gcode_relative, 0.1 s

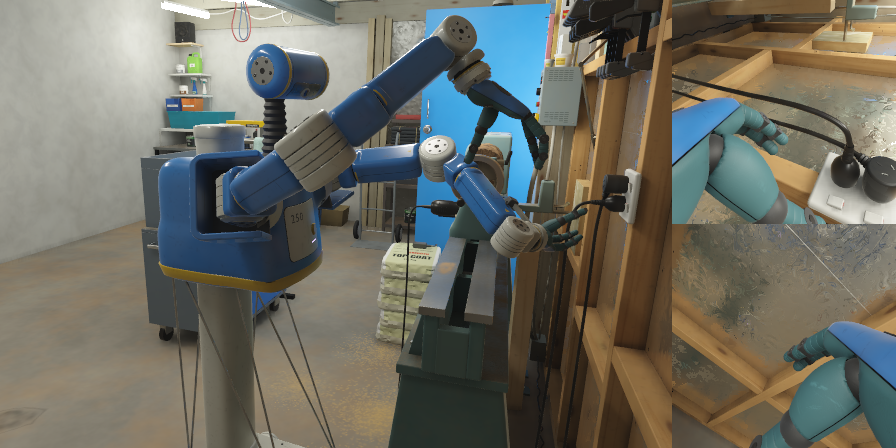R 594 -146 1285, 0 0 -100, 100 0 0, 96, tips 15 -12 123, 21 106 124, 4 106 125. L 758 220 1102, 79 47 39, 4 -67 74, 80, tips 15 1 124, 21 -94 126, 4 -93 125. Base. Camera 647 -1057 1373, -37 90 -24, 93 38 1

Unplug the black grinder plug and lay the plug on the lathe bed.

T2 G91 G1 X7.8 Y6.0 Z0.2 A0.0 B0.0 C0.0 S69.0
T2 M100 (thumb) 0.0 3.7 1.1
T2 M100 (index) 0.0 -5.9 0.1
T2 M100 (middle) 0.0 -6.6 0.0
